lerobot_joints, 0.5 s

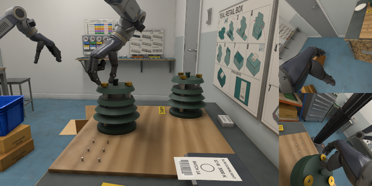R joints 43 75 -97 72 106 -103 -129, 409 -226 193, -1 0 -100, -95 32 1, 27, tips 15 26 124, 24 68 126, 7 68 125, -10 40 66, -22 39 60. L joints 17 9 1 119 11 -92 -15, 435 274 224, 0 0 -100, -100 0 0, 96, tips 15 12 123, 21 -106 124, 4 -106 125, -13 -107 122, -28 -104 102. Torso joints 693. Base. Camera 1 -786 321, 69 68 -25, 70 -72 0
{"right_j1.pos": 42.7, "right_j2.pos": 74.6, "right_j3.pos": -97.5, "right_j4.pos": 72.2, "right_j5.pos": 106.1, "right_j6.pos": -102.6, "right_j7.pos": -129.2, "right_grip.pos": 28, "right_thumb_x.pos": 15.1, "right_thumb_y.pos": 25.7, "right_thumb_z.pos": 124.5, "right_index_x.pos": 23.7, "right_index_y.pos": 68.1, "right_index_z.pos": 125.5, "right_middle_x.pos": 6.6, "right_middle_y.pos": 67.6, "right_middle_z.pos": 125.2, "right_ring_x.pos": -9.7, "right_ring_y.pos": 39.8, "right_ring_z.pos": 65.7, "right_little_x.pos": -21.6, "right_little_y.pos": 39.0, "right_little_z.pos": 59.5, "left_j1.pos": 17.1, "left_j2.pos": 8.8, "left_j3.pos": 1.3, "left_j4.pos": 118.6, "left_j5.pos": 10.7, "left_j6.pos": -91.8, "left_j7.pos": -14.6, "left_grip.pos": 100, "left_thumb_x.pos": 15.0, "left_thumb_y.pos": 12.0, "left_thumb_z.pos": 123.1, "left_index_x.pos": 21.1, "left_index_y.pos": -105.7, "left_index_z.pos": 124.2, "left_middle_x.pos": 4.0, "left_middle_y.pos": -106.2, "left_middle_z.pos": 125.3, "left_ring_x.pos": -12.6, "left_ring_y.pos": -106.9, "left_ring_z.pos": 121.5, "left_little_x.pos": -28.2, "left_little_y.pos": -104.4, "left_little_z.pos": 102.2, "t1.pos": 692.7, "forward.pos": 0.0, "left.pos": 0.0, "turn_left.pos": 0.0}

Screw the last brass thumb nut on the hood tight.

{"right_j1.pos": 44.0, "right_j2.pos": 73.8, "right_j3.pos": -97.3, "right_j4.pos": 72.8, "right_j5.pos": 105.6, "right_j6.pos": -101.0, "right_j7.pos": -126.8, "right_grip.pos": 5, "right_thumb_x.pos": 15.2, "right_thumb_y.pos": 31.8, "right_thumb_z.pos": 124.5, "right_index_x.pos": 23.7, "right_index_y.pos": 61.0, "right_index_z.pos": 125.6, "right_middle_x.pos": 6.6, "right_middle_y.pos": 61.6, "right_middle_z.pos": 125.2, "right_ring_x.pos": -9.7, "right_ring_y.pos": 39.7, "right_ring_z.pos": 65.7, "right_little_x.pos": -21.4, "right_little_y.pos": 39.0, "right_little_z.pos": 59.6, "left_j1.pos": 17.0, "left_j2.pos": 8.8, "left_j3.pos": 1.2, "left_j4.pos": 118.6, "left_j5.pos": 10.7, "left_j6.pos": -91.8, "left_j7.pos": -14.6, "left_grip.pos": 100, "left_thumb_x.pos": 15.0, "left_thumb_y.pos": 12.0, "left_thumb_z.pos": 123.1, "left_index_x.pos": 21.1, "left_index_y.pos": -105.7, "left_index_z.pos": 124.2, "left_middle_x.pos": 4.0, "left_middle_y.pos": -106.2, "left_middle_z.pos": 125.3, "left_ring_x.pos": -12.6, "left_ring_y.pos": -106.9, "left_ring_z.pos": 121.5, "left_little_x.pos": -28.2, "left_little_y.pos": -104.4, "left_little_z.pos": 102.2, "t1.pos": 692.7, "forward.pos": -0.1, "left.pos": 0.0, "turn_left.pos": 0.0}
